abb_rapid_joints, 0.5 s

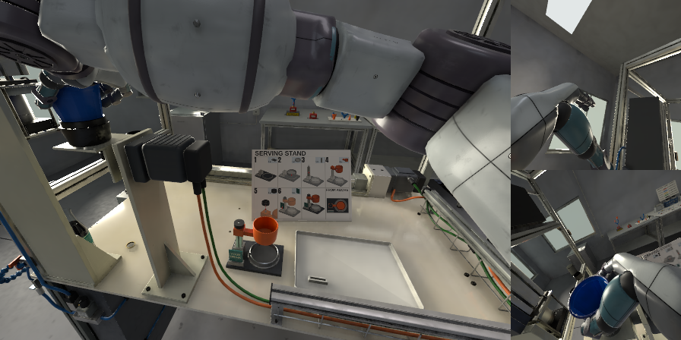R joints 135 -3 -77 100 48 -79 144, 602 433 539, 22 81 -54, 96 -27 -1, 80, tips 21 3 154, 30 106 155, 6 101 155. L joints 139 119 -40 135 -125 72 -98, 294 620 769, 93 27 -25, 0 -68 -73, 119, tips 21 14 152, 30 -130 154, 6 -130 154. Torso joints 427. Base. Head 10 27. Camera 230 16 600, 88 15 -45, 17 -98 0
T_ROB_R: MoveAbsJ [135.3,-2.8,-77.0,100.0,48.1,-79.2,144.0], vmax, fine, tool0;
T_ROB_R: g_MoveTo 80.4;
T_ROB_R: Set_thumb [21.3,2.9,153.5];
T_ROB_R: Set_index [29.9,106.1,154.7];
T_ROB_R: Set_middle [5.7,101.4,154.7];
T_ROB_L: MoveAbsJ [139.1,119.0,-39.9,135.0,-124.5,72.4,-98.3], vmax, fine, tool0;
T_ROB_L: g_MoveTo 119.0;
T_ROB_L: Set_thumb [21.4,13.5,151.9];
T_ROB_L: Set_index [29.9,-129.6,153.6];
T_ROB_L: Set_middle [5.8,-130.1,154.5];
Set_torso [427.4];
Set_base [0.0,0.0,0.0];
Set_head [10.0,27.0];

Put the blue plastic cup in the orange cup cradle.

T_ROB_R: g_MoveTo 59.0;
T_ROB_R: Set_thumb [21.2,16.9,153.4];
T_ROB_R: Set_index [29.9,96.2,153.8];
T_ROB_R: Set_middle [5.7,94.2,153.3];
T_ROB_L: Set_index [29.9,-129.5,153.6];
Set_base [-0.1,0.2,0.0];
